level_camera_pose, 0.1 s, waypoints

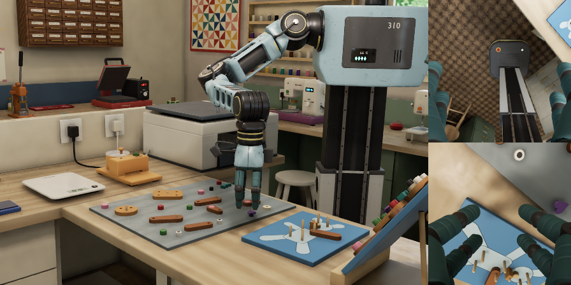R 87 371 1126, 1 100 0, 14 0 99, 38, tips 19 -27 131, 19 27 131, -19 28 131, -19 -28 131. L 568 41 1172, 0 100 0, -100 0 3, 112, tips 19 66 131, 19 -66 131, -19 -66 131, -19 66 131. Base. Camera 455, 0 21 98, 100 -2 0
R522593532501600500514500599038t500500500i500500500m500500500r500500500 L642510543500600500400500503112t500500500i500500500m500500500r500500500 B500500500

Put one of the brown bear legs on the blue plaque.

R501593537500600500503500600038r500500501
